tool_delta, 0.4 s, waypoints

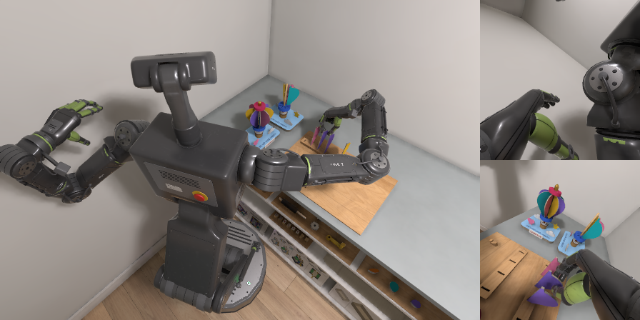R 348 769 749, -14 98 -13, -72 -1 69, 12, tips 15 34 125, 24 60 125, 7 60 126, -10 41 66, -21 39 59. L -479 506 546, 9 71 69, -41 66 -63, 96, tips 15 12 123, 21 -106 124, 4 -106 125, -13 -107 122, -28 -104 102. Base. Camera 879, -3 79 62, 100 4 0

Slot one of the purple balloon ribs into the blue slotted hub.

R500502499500500500499t500500500i500500500m500500500r500500500l500500500 L500500500500500500500 B500500500
